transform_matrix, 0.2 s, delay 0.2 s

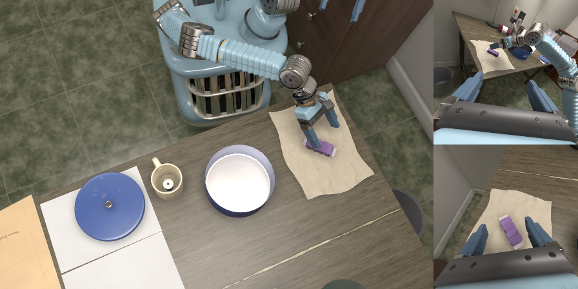R 657 145 82, 62 37 -70, 56 -82 6, 80. L 330 264 185, 79 -50 -37, -44 -87 24, 94. Camera 1023 -296 1280, -32 10 -94, 22 97 3
right matrix: 0.551 0.562 0.617 0.657 0.432 -0.825 0.366 0.145 0.714 0.065 -0.697 0.082; gripper: 0.080
left matrix: 0.437 -0.439 0.785 0.330 0.026 -0.866 -0.499 0.264 0.899 0.239 -0.366 0.185; gripper: 0.094

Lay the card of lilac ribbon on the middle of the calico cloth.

right matrix: 0.553 0.562 0.615 0.641 0.433 -0.824 0.365 0.134 0.712 0.065 -0.699 0.113
left matrix: 0.436 -0.439 0.786 0.330 0.026 -0.866 -0.499 0.265 0.900 0.237 -0.367 0.185
